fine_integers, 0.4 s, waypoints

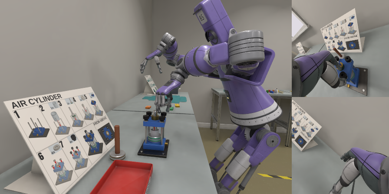R 496 -81 339, 0 0 -100, 100 0 0, 96, tips 15 -12 123, 21 106 124, 4 106 125, -13 107 122. L 442 256 171, 0 -1 -100, -85 -53 0, 16, tips 16 -25 124, 15 -69 125, 7 -43 74, -10 -40 66. Base. Camera 505 1025 350, 2 -99 -16, -100 -2 0
49638,-8085,33899,22206,22214,4,9600,1493,-1203,12307,2112,10565,12424,394,10634,12532,-1255,10669,12162,44168,25623,17076,27422,-15247,98,1604,1559,-2508,12433,1530,-6930,12528,651,-4294,7366,-975,-4037,6578,0,0,0

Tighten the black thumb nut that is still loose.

49598,-8050,33921,22205,22219,12,9600,1492,-1200,12307,2112,10562,12425,393,10631,12533,-1256,10666,12164,44084,25690,15876,27490,-15112,22,1695,1459,-2408,12433,1521,-6862,12519,646,-4305,7389,-982,-4092,6534,-10,12,1
